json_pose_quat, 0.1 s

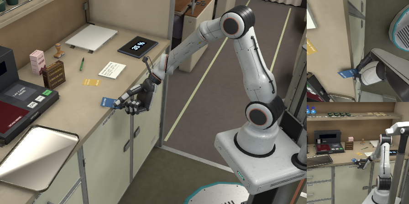R 531 -397 2, 98 14 -14, -14 -2 -99, 0, tips 21 58 177, 27 76 179, 6 62 105, -14 57 94, -31 55 85. Camera 878 802 979, -32 -73 -61, -93 36 5
{"arm": {"position": [0.531, -0.397, 0.002], "rotation": [0.494, -0.570, 0.497, -0.429], "gripper": 0.000, "thumb": [0.021, 0.058, 0.177], "index": [0.027, 0.076, 0.179], "middle": [0.006, 0.062, 0.105], "ring": [-0.014, 0.057, 0.094], "little": [-0.031, 0.055, 0.085]}}

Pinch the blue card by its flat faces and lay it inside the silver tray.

{"arm": {"position": [0.532, -0.397, 0.015], "thumb": [0.021, 0.062, 0.175], "index": [0.025, 0.072, 0.176], "middle": [0.007, 0.062, 0.101], "ring": [-0.014, 0.057, 0.090], "little": [-0.030, 0.056, 0.081]}}
